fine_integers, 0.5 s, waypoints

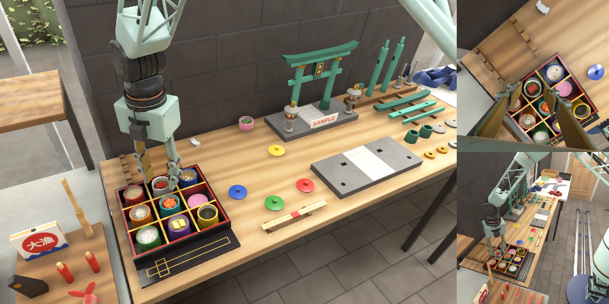R 260 -828 871, 1 0 -100, -71 70 -1, 63. Base. Camera 349 -229 1468, -33 -68 -66, -90 43 1
25956,-82815,87130,-12121,28915,-53,6252,0,0,0

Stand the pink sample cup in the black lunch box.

9556,-90351,88751,-17326,26814,-1013,7151,2,4,0
